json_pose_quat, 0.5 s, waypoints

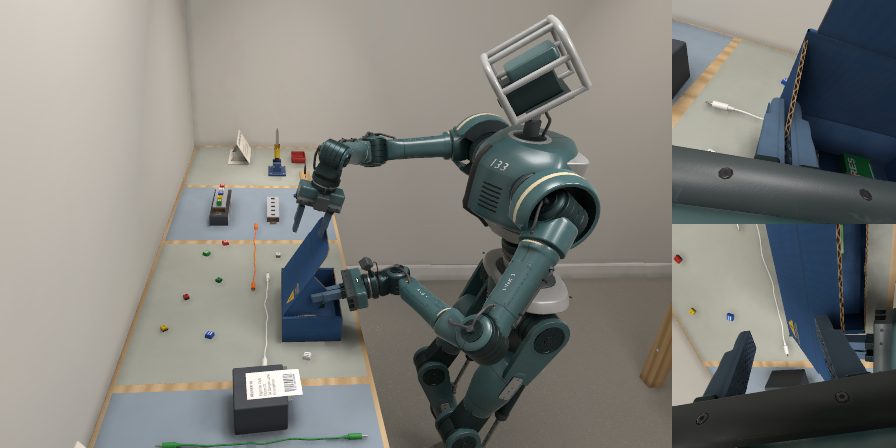R 555 -10 266, 26 -2 -97, -97 1 -26, 56. L 540 88 132, 98 1 -20, 1 -100 3, 2. Base. Camera 676 1174 906, -14 -88 -46, -99 13 6
{"right": {"position": [0.555, -0.010, 0.266], "rotation": [0.088, -0.698, 0.704, -0.098], "gripper": 0.056}, "left": {"position": [0.540, 0.088, 0.132], "rotation": [0.008, 0.774, 0.015, 0.632], "gripper": 0.002}, "base": [0.000, 0.000, 0.000]}

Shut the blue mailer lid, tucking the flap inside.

{"right": {"position": [0.538, -0.010, 0.199], "rotation": [0.090, -0.698, 0.704, -0.099], "gripper": 0.046}, "left": {"position": [0.539, 0.089, 0.129], "rotation": [0.008, 0.778, 0.014, 0.628], "gripper": 0.003}}
